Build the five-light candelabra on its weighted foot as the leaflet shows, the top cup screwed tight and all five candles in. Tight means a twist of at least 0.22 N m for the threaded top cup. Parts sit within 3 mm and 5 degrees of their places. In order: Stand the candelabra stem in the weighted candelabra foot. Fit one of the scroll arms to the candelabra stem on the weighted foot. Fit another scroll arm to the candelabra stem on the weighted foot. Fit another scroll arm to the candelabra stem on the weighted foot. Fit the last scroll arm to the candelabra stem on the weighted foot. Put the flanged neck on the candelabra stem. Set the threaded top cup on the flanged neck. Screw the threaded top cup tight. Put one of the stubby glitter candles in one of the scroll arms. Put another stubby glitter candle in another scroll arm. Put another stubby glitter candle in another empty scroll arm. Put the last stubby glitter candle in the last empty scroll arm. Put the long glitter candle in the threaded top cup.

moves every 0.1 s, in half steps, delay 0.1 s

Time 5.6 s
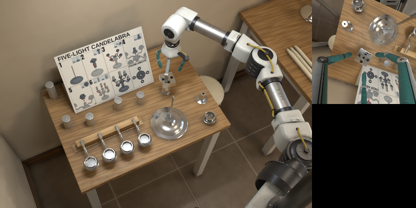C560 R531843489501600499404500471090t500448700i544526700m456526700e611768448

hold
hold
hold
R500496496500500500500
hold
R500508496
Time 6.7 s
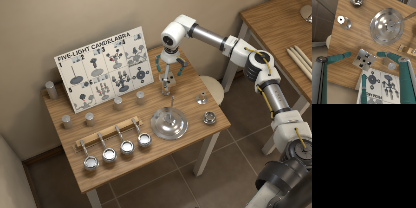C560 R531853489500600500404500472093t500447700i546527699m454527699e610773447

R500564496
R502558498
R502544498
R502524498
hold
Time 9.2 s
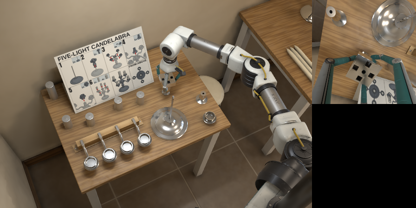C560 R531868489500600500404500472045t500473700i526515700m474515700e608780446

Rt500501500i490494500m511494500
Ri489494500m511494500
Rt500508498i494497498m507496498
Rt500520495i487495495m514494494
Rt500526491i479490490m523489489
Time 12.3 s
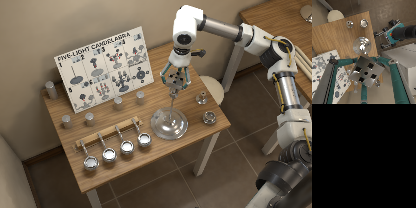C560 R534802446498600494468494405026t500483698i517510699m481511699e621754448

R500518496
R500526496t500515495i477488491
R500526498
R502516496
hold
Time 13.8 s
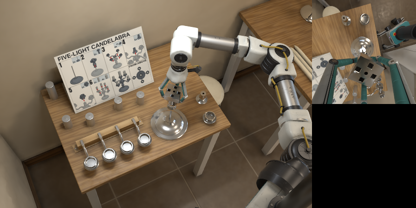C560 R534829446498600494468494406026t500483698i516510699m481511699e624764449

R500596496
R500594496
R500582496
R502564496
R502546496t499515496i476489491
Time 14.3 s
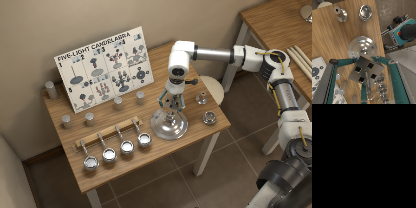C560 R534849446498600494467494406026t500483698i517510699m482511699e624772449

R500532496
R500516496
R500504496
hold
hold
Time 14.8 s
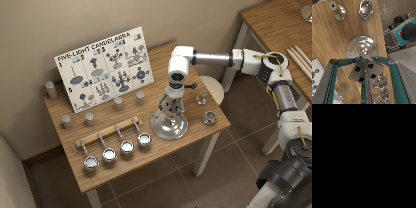C560 R534856446498600494467494406026t500483699i516510699m481511699e624776448

R500498496t500508498i488495496m513492496
Rt500501500i500500501m500500501
Rt500499500i501500500m499500500
Rt500499500i501501500m499501500
Rt500498499i501501499m499501499
Rt500498500i501502500m498501500
Rt500489500i508505500m493505500
Rt500484501i514508500m489507500
Rt500482500i516508500m486509500
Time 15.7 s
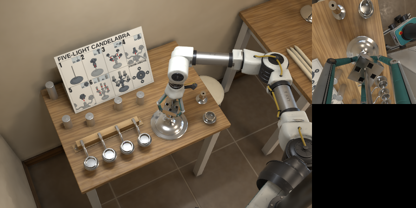C560 R534856446498600494468494406043t500473699i523514699m475515700e624776448

Rt500483500i515508500m485508500
Rt500484500i514508500m485509500
Rt500488500m490506500
Rm496503500
hold
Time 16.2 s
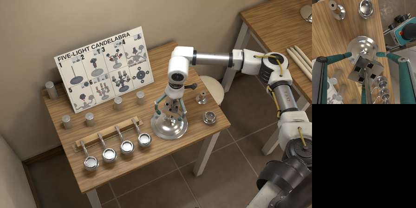C560 R534856446498600494468494406092t500448699i545526699m454527700e624776448

R500484498
R500464498
R500436498
R502412498
R502406498
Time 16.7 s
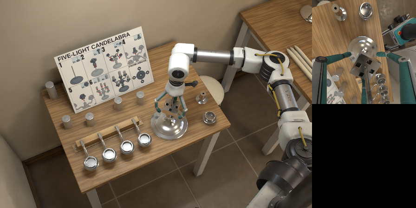C560 R534849446498600494468494406093t500447699i546526699m454527700e625774448

R500414498
R500440496
R500466496
hold
hold
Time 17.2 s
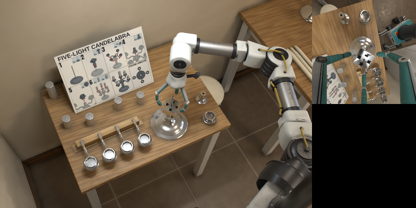C560 R534836446498600494467494406093t500447699i546526699m454527700e625768449

hold
R500472496t500503500i497498500m502498500
R497444494t500509500i492496500m507495500
R491404487502502500500t500512500i489494500m510494500
R481384474502506498500t500511500i491495500m510494500
R458386448506514497500t500505500i494496500m506497499
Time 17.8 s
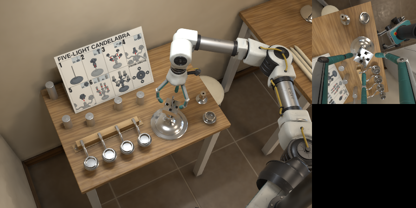C560 R534826445498600494467494406073t500457699i537522699m462522700e622763449

R436410422508522499500i499499500m501499500e429456493
R417464402510528499500t500504500i496497500m505497500e412474489
R411514395510530499500t500511498i487492497m514492497e408496485
R413562398508530501500t500503500i495497500m505498500e406518482
R420592410508528501500t500496501i504503501m496503501
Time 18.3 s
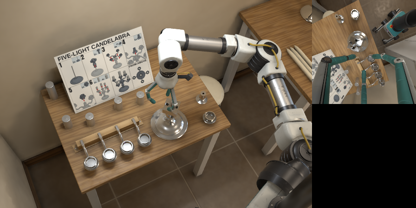C560 R521814431498600500453499412055t500465699i529516699m471516699e608758447

R436616428506522501500
R450630445504518504500
R464638463502512504500
R476636478502508504500
R487614489
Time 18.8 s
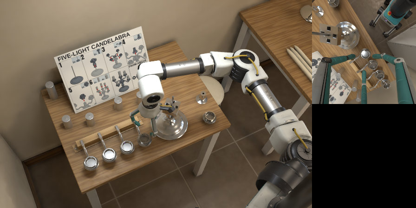C560 R508838416498600505439502421063t500462700i533519699m467519700e593768443

R493586495
R498548496
R500522498
hold
hold
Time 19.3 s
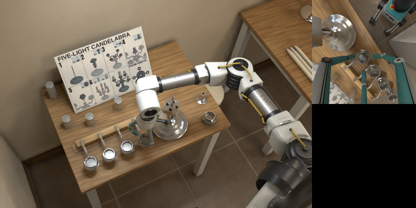C560 R506856415497600505438502422064t500462700i533519699m467519700e591776441

hold
R500518498
R498540500
R498556500
R498554500
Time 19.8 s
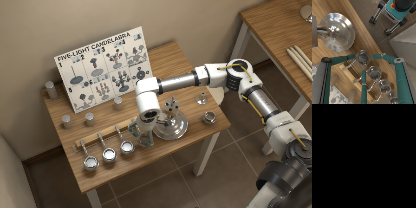C560 R506860416497600505438502422064t500462700i533519699m467519700e591778441

R500536498
R500516498
R500504498
hold
hold
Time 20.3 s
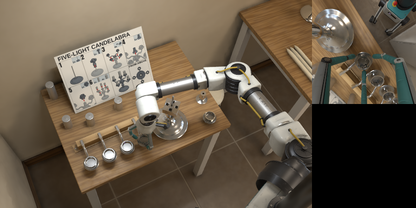C560 R505866416497600505438502422064t500462700i533519699m467519700e591782440

hold
Rt500506500i495497500m505497500
Rt500512500i490494500m510494500
Rt500512500i490494500m511494500
Rt500513500i490494500m511493500
Rt500504499i496498499m506496498
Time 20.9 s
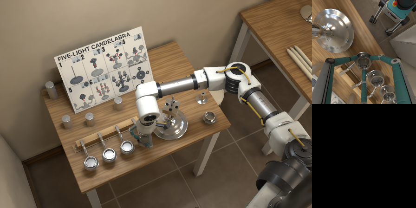C560 R505866416497600505438502422043t500472700i523514700m475515701e591782440

Rt500512496i486492495m516490494
Rt500515494i482489493m521487492
Rt500516494i482489493m522487492
R500486496t500518494i480488492m524486491
R501468494t500520494i478486491m527485490
R501448494500498500500t500521494i477486491m528484489
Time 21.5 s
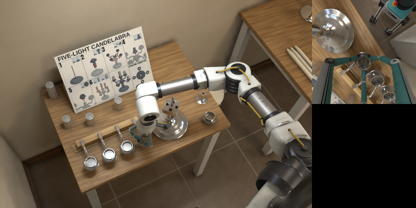C560 R505866416497600505438502422041t500473698i521513699m476514700e591781440

R501436494500492498500
R503420492500480498500e499456506
R503402492502462498500
R508380499502444496500
R515366509502428496500
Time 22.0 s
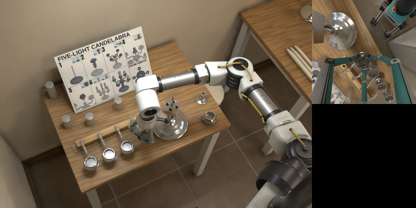C560 R506853415497600505446503416040t500473698i522513699m477515699e591774441

R525362528499416494500i475487491m526482489
R537368546499408494500
R549382567499406494500
R559398586499406494500
R567416600500408496500
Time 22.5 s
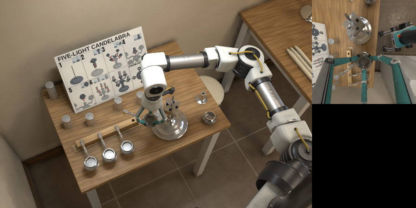C560 R511826422498600504504504400040t500473698i522513698m476514699e598761445

R569430607500412496500
R574442613500416496500
R574452617502418496500
R575460619502422498500
R577464619502422498500
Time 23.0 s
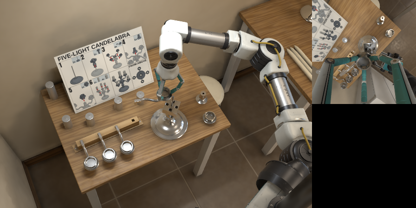C560 R526811446499600502563502422040t500473698i522513698m476514699e614755448

R577474619500422498500
R574490615500416496500
R562522598500414496500
R546556572500414498500
R529576543500426498500
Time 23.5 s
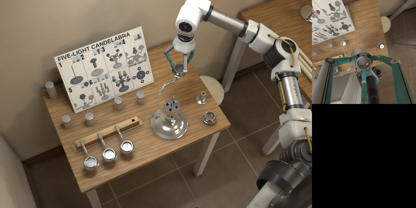C560 R541808471500600501596500471040t500473698i522513698m476514699e626755449

R514574521500446500500e518526500
R505554506500468500500
R502526498502484500500
R502510496
hold
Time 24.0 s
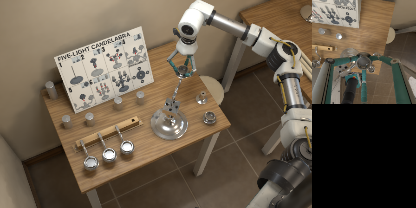C560 R545822477501600501600499509040t500473698i522513698m476514699e629759449

hold
hold
R498504500500502500500e492516503
R496514504498502498500
R496520504
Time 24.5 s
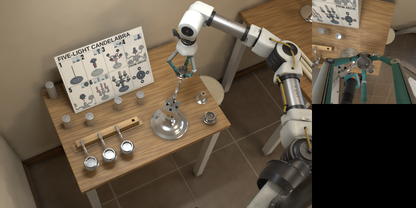C560 R545823478501600501600499509040t500473698i522513698m476514699e629760449

R498516502500502500500
R499512494506500499500
R501506492512500497500
R499504492516500494500
R497502492514500495500
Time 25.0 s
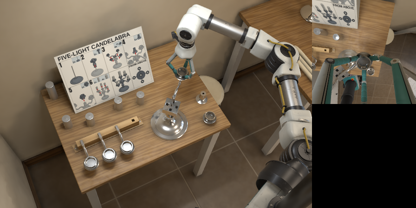C560 R545827479502600504600497508040t500473698i522513699m476514699e628762449

R499506494510500497500t500520495i475488491m527482489
R500514496
R502520498
R502524500
R502520500
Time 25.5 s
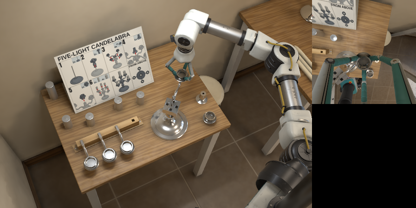C560 R545830478504600509600495508040t500473698i522513699m476514699e628763449

R500516498500500500500
R500508498
hold
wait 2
Rt500510498i487493496m513490496
Rt500499500i499500500m500500501
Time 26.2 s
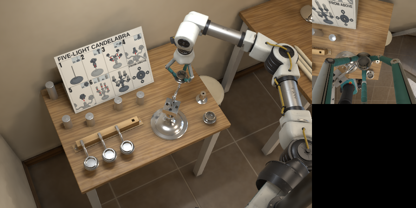C560 R545832479504600508600496508040t500474698i522513699m477514699e628764449

Ri501500500m499500500
R500492496t500499500i501501500m499501500
R500476496t500499500i501501500m499501500
R499454494500504500500t500498500i502501500m498501500
R497428490500520502500t500491500i509504499m493504500
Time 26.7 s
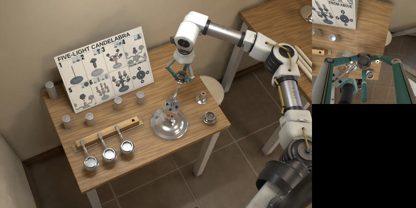C560 R545832479504600509600495508046t500471699i525515700m474516699e628764449

R490414483500540504500t500492501i508504500
R470412461503562506500t500494501
R449424433503576508500
R428452405503582508500m499500500
R416480388501580508500
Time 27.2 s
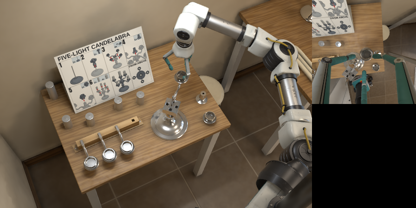C560 R539815471503600508596500471063t500462700i533519699m468519699e622758449

R409502381501576508500e425500494
R407514379501574508500e421502490
R407518379501572508500
R409518379499570508500
R409520379499570508500
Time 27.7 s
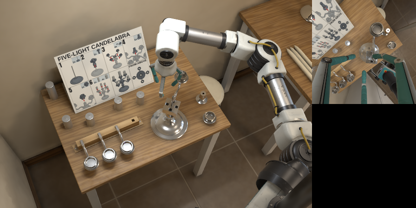C560 R520816447502600508566505425063t500462700i533519699m467519699e604758446

R407520379499570508500
R407524379499572508500
R409532383499576508500
R414550390499580508500
R421570400499586508500
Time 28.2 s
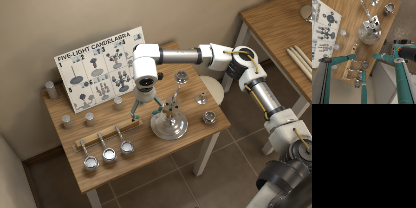C560 R500822421500600507518507402063t500462700i533519699m467519699e583762439

R433596416499588508500
R447614437499588508500
R463622458497580508500
R477616476497570508500
R489596489499554506500
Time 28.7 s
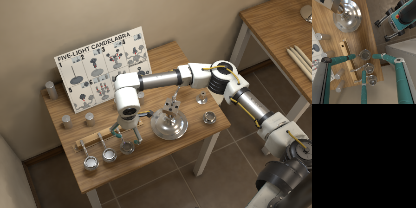C560 R488844407499600506457505410063t500462700i533519699m467519699e573775432

R496572496500538504500
R498542496500522504500
hold
hold
hold
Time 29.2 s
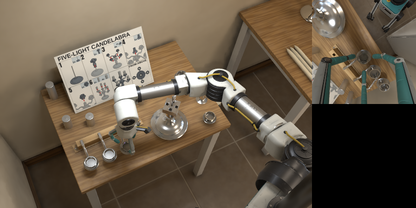C560 R487856406498600506438503421063t500462700i533519699m467519699e573780431

hold
R500518500
R500540500
R498556500
R498554500
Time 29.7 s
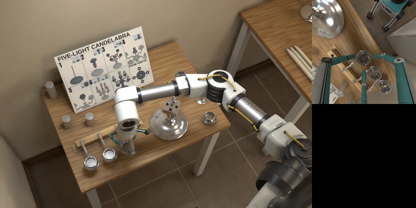C560 R487860406497600505438503421063t500462700i533519699m467519699e573781431

R500538498
hold
R500502498500500500500
R500498498
hold
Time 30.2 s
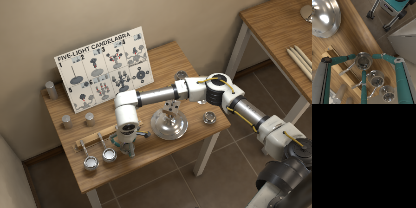C560 R487867406498600506438503421063t500462700i533519699m467519699e573785430

hold
Rt500506500i495497500m504497500
Rt500511500i490494500m509494500
Rt500512500i490494500m510494500
Rt500512500i490494500m510494500
Rt500503499i497498499m504498499
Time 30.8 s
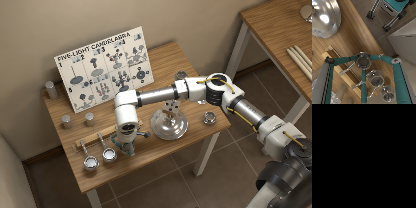C560 R487867407498600505438503421045t500471700i524514699m474515699e573785429

Rt500511496i487492495m515492495
Rt500516495i481489493m521488493
Rt500517495i481489493m521488493
R502486496t500518495i479487493m524486492
R501468494t500520494i476485491m527485490
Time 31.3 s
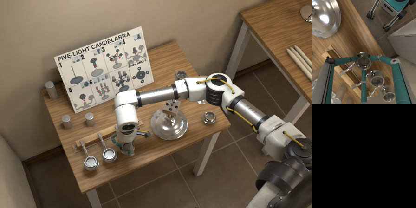C560 R487867407498600505438503422041t500474699i522513699m475514699e573785429

R501446494t500521493i475485490m528484489
R503432494
R516416498500496500500
R537400506500490498500
R562390516500484498500
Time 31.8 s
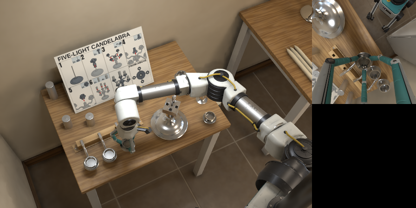C560 R489852406498600505440503420040t500475698i522513699m476515699e575778432

R589392525500478498500
R606400533498472496500e592452553
R614404536498468496500e602454550
R617408538498468496500e605456543
R619408538498468496500e610458537
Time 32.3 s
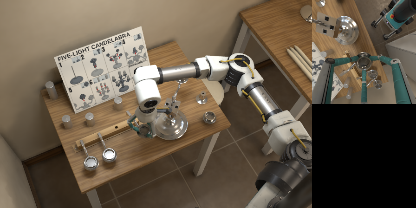C560 R510831414498600504457502410040t500475698i522513699m476515699e594768443

R619408538498468496500t500519494i474485490m527482489
R616408536498468496500
R616410536498468496500
R616410536498468496500e616452510
R617410538498468496500e617446504
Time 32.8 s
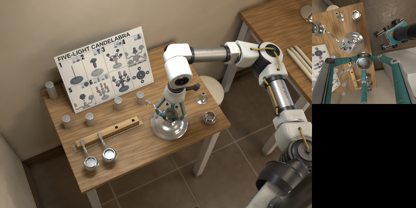C560 R533814422498600502477502403040t500474698i522513699m476514699e613762448

R617408538500468496500e618446496
R616410536498468496500e615452488
R618414536498466496500e615466484
R608456533498470496500
R583522526498476498500
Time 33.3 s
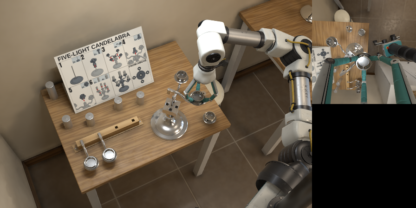C560 R558796431500600500501500400040t500474698i522513699m476514699e638751448

R554588515500486498500
R525626507
R508624499
R502604496
R499570494500500500500
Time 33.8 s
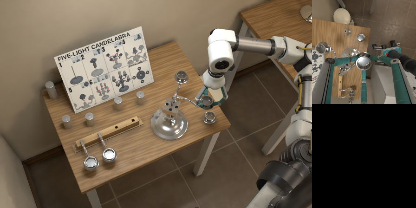C560 R567815434501600500509500400040t500474698i522513699m476514699e652758446

R500536496
hold
hold
hold
R502506500498500500500
R502514504496500500500
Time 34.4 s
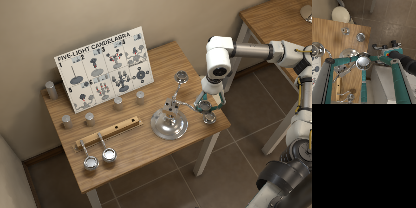C560 R567822434501600500509500400040t500474698i522513699m476514699e653761445

R502520504
R502518502496500500500
R500514498497500494500e494496501
R498508498497500490500e481496506
R494502497497500486500
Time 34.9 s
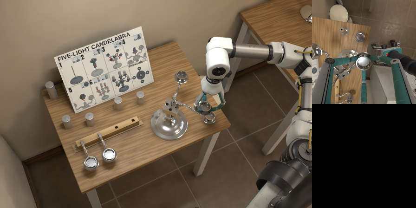C560 R567827435503600497509496401040t500474698i522513699m476514699e652762446

R496504498497500486500
R498506498497500490500
R502512496
R502520496
R502524496
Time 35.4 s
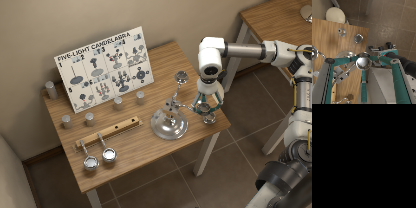C560 R567828435509599495509494401040t500474698i522513699m476514699e648762447

R502522496
R502518496500500500500
Rt500519496
hold
hold
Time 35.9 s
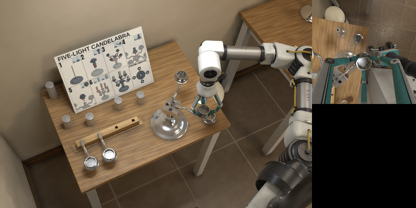C560 R567833435509599495509494401040t500474698i522513699m476514698e649764447

hold
Rt500510498i486493496m514491496
Rt500500499i499500500m500500501
Rt500499500i501500500m499500500
R500494496t500498500i501500500m499500500
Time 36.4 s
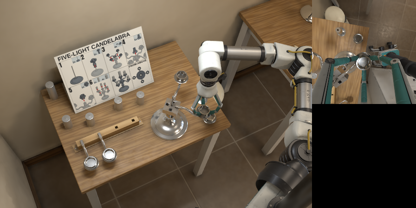C560 R567833435509599495509494401042t500473699i523513700m476514699e649764447

R500476496t500498500i501500499m499501499
R496454496500502500500t500498500i502501500m498501500
R477436488502506502500t500492500i509505499m493504500
R452434479502510502500t500492501i509505500
R416462464504518502500i506504500m495503501
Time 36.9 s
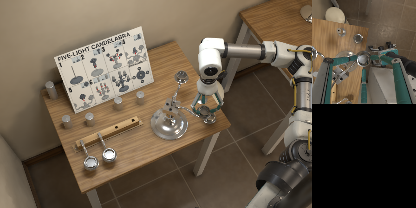C560 R565826434508600495507494400056t500466699i530517699m470517699e645761447

R387496453506524501500
R370526447506528501500
R366538446506530503500e370508503
R366544446507530505500e377510497
R368544445507530505500e376510489
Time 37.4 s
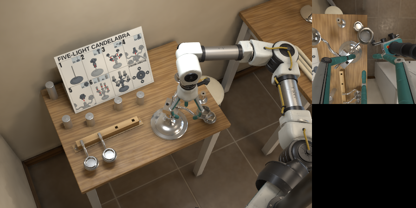C560 R541827425507600497489498401064t500462699i533520699m467519700e618761449

R368544445507528505500
R367544443507528505500
R366546446507530505500
R366544446507530507500
R366544446505530508500
